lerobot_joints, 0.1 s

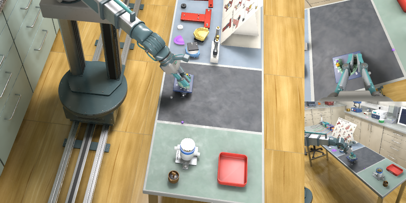R joints -51 86 67 65 21 -52 145, 454 600 936, 14 62 -77, 98 -22 0, 10. Torso joints 661. Base. Camera 1635 643 2367, -59 -10 -80, -15 99 -1
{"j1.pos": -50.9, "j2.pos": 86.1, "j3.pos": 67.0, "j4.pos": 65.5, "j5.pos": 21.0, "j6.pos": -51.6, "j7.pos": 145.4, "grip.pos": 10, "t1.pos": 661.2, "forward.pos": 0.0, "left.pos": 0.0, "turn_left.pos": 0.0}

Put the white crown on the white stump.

{"j1.pos": -50.9, "j2.pos": 86.0, "j3.pos": 68.3, "j4.pos": 66.7, "j5.pos": 20.9, "j6.pos": -52.0, "j7.pos": 145.6, "grip.pos": 16, "t1.pos": 660.8, "forward.pos": 0.0, "left.pos": 0.0, "turn_left.pos": 0.0}
